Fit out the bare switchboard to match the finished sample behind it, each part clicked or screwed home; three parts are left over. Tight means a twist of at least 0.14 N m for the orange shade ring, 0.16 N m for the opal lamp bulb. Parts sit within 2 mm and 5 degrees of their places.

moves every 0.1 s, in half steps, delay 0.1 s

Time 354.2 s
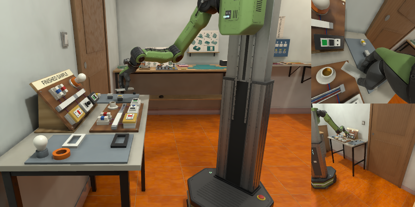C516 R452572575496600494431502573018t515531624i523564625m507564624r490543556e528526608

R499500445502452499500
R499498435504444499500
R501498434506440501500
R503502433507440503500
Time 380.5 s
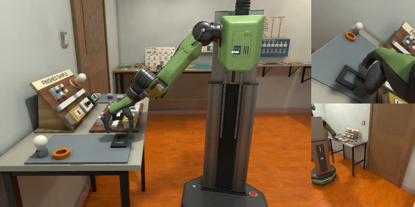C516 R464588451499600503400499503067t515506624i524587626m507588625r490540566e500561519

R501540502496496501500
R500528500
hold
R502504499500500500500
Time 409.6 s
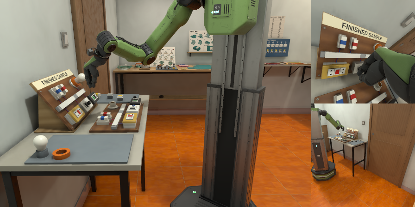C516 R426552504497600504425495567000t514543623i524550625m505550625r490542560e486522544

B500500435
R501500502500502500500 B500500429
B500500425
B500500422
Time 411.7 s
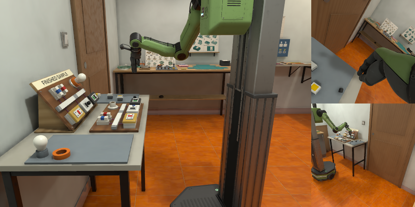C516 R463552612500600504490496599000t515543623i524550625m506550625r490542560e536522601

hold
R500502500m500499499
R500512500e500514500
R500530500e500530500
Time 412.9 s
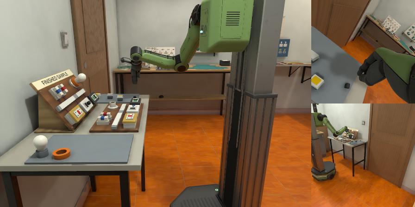C516 R463572612500600504490496599000t514543623i524550625m505550625r490542560e537540601

hold
hold
hold
hold
Rt500499500i500500501
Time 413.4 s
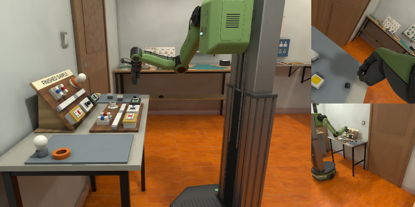C516 R463572612500600504490496599000t514543623i524550625m505550625r490542560e536542601

Rt516508498i504518504m500509504r500498504
Rt537521488i506552499m501539508r500498525
Rt543535474i507576482m501577496r497528555
Rt528543462i500566473m499585476r493583546
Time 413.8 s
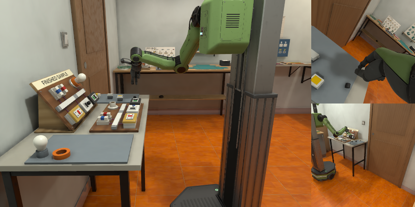C516 R463572612500600504490496599011t543556617i530587628m505577633r490538578e536542601

Rt506541460i498540473m498559471r493599511
Rt497526474i496516485m499525481
Rt495511489i497504496m500507493
Rt498499503i493484515m499485511r501500499
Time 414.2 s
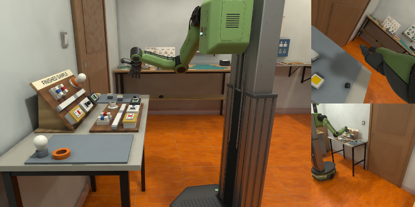C516 R463572612500600504490496599030t559601574i528641599m504651605r482638605e536542601

Rt497482512i489451528m499437521r502468516
Rt488468514i491424524m501402492r505420505
Rt475458505i496432510m503418455r506411465
Rt472461495i500460498m500460452r505442448
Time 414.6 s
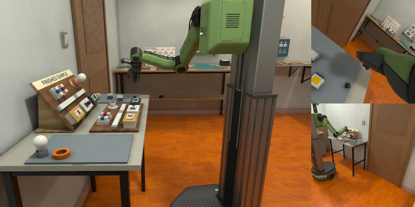C516 R463572612500600504490496599000t548579588i516575629m506564614r486575617e536542601

Rt479473493i501486497m501492475r502483465
Rt488486498i500494498m501499492
Rt496497498i500496499r500500495
R502508496500496500500t497498498i500498499
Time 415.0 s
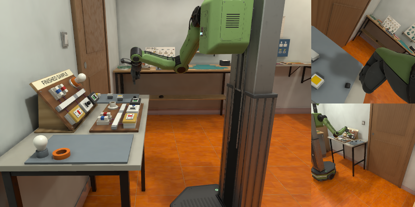C516 R463572612500600504490496599000t523545582i517549625m506544575r490540570e536542601

R506524491500486500500t498499498
R510540483499476498500
R516550477497472499500
R516552474497472499500
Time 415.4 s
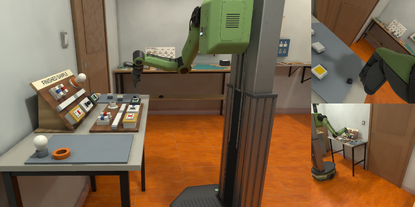C516 R465578609501600504478496597000t521544580i517548624m506544574r490540566e541543601

R516548474497474499500
R513534479496482501500
R507518488498492501500
hold
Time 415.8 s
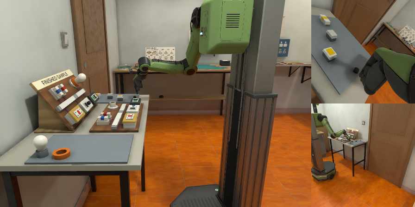C516 R468587605500600502462499593000t521544580i517548624m506544574r490540566e549545601

hold
R499500498500500500500
R495500506500502500500
R482498527503508501500
R472500544504512499500
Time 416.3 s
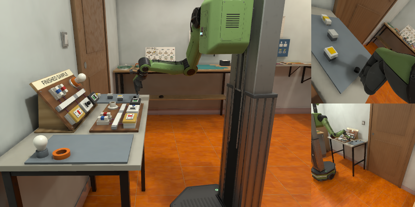C516 R468588605500600502462499593000t521544580i517548624m506544574r490540566e549546600

R469506548503512501500
R475516539
R489526520500500500500
R501528502498496501500
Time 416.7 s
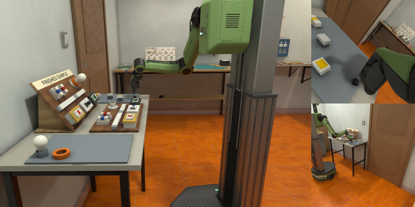C516 R462589614500600503469497595000t521544580i517548624m506544574r490540566e544544601

R504516492498494501500
R507502488
R505496487500498500500
R505496487500498500500
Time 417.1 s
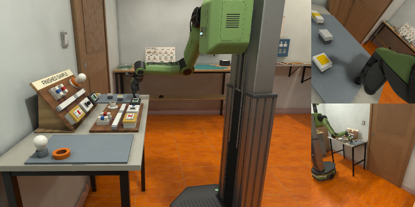C516 R462593613500600502467498594000t521544580i517548624m506544574r490540566e545545600

R503496486500498500500
R504494488500498500500
R504488488
R504478488500502500500
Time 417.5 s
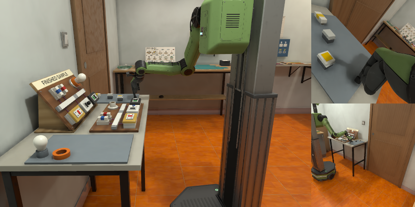C516 R463592610500600501465499594000t521544580i517548624m506544574r490540566e546546600

R504460488502506499500
R503456491503506501500
R501474494502504499500
hold
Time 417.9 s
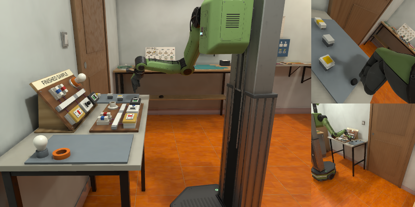C516 R464585608500600503468497595000t521544580i517548624m506544574r490540566e545545600

R498500501500500500500
hold
hold
Rt500500501i500501501m500500501
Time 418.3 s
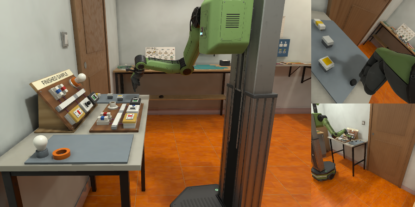C516 R464584608500600503468497595000t521544580i517548624m506544574r490540566e544545600

Rt500499513i499513503m499501507
Rt497486535i500531505m498510530
Rt495459541i502546501m499538546
Rt495448527i506537498m500559539
Rt497459507m502550518
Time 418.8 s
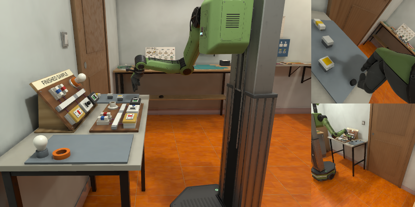C516 R464584608500600503468497595023t518529616i517580629m505555607r490540566e544545600

Rt499482498i505512496m502522502
Rt500494498m501508499
Rm500504500
Rt500508501i500498500m500494501
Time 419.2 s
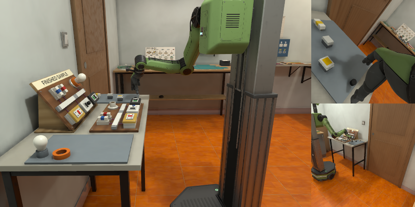C516 R464584608500600503468497595096t515490624i523601626m506603625r490540566e544545600

Rt500516501i500491499m500487500
Rt500515501i500493499
Rt500512500i500495498m500489500
Rt500513500i500491499m500488500
